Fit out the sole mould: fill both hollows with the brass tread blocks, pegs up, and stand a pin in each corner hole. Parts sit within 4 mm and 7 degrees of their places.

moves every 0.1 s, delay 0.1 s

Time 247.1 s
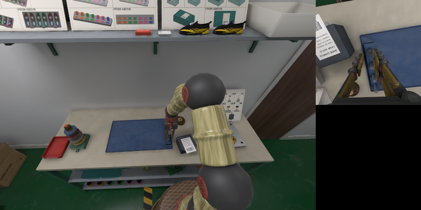C546 R521711375501600500400501506027e531556315

hold
hold
hold
hold
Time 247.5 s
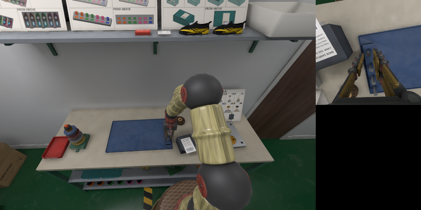C546 R520713375500600500400500506027e530557316

hold
R500503500
R500509500
R500516500
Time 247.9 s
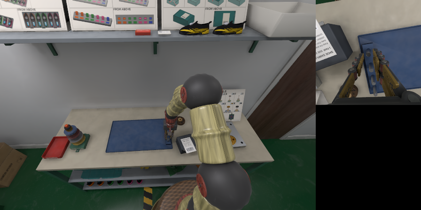C546 R520714375500600500400500506027e530558317

R500519500
R500515499
R501509499500500500482
R501503499
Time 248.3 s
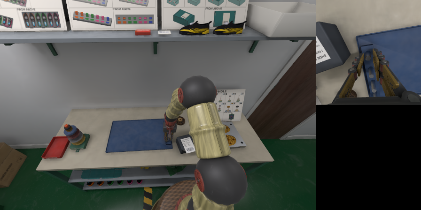C546 R520721375500600500400500506027e529562321

R501501499
hold
hold
hold
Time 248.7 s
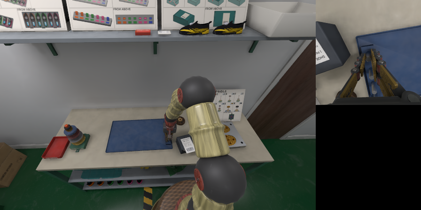C546 R520722376500600499400500506015e529563322

R500497499
R500488499
R501477499501500500494
R501464500501500500504
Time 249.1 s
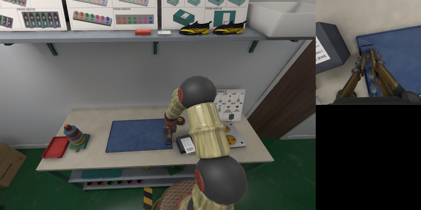C546 R520720375500600500400500506014e529562321

R501457499
R503454500
R508459499
R523472500
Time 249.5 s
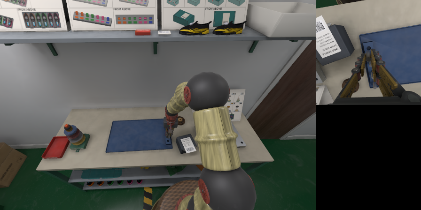C546 R521703376500600501400500506014e531553311

R539486499
R551496498
R556498498
R558498497
